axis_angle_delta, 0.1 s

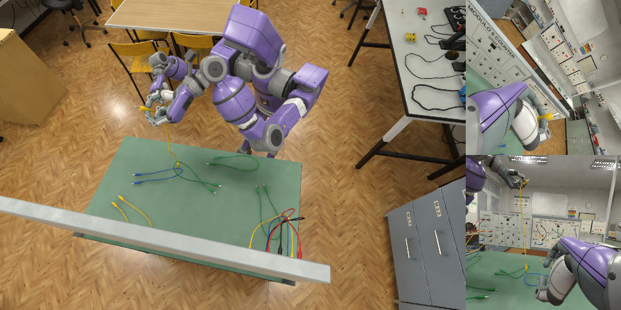R 374 -343 232, 22 62 -75, 88 20 42, 10, tips 18 30 106, 18 65 108, 6 44 74, -10 40 66. L 593 -83 559, 58 -81 -12, -72 -57 41, 0, tips 17 -35 107, 18 -56 109, 7 -45 62, -10 -44 56. Base. Camera 765 370 1018, -37 -32 -87, -59 81 -4

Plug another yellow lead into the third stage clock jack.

right position: 0.0 0.0 0.0; gripper: 0.9; thumb: 0.0 0.0 0.0; index: 0.0 0.0 0.0; middle: 0.0 0.0 0.0; ring: 0.0 0.0 0.0
left position: -0.1 0.1 1.9; rotation: -0.37 -0.72 0.58 0.2; gripper: 0.0; thumb: 0.1 -1.7 -1.0; index: 0.4 1.7 -1.2; middle: 0.0 0.0 0.0; ring: 0.0 0.0 0.0
base: 0.0 0.0 0.0
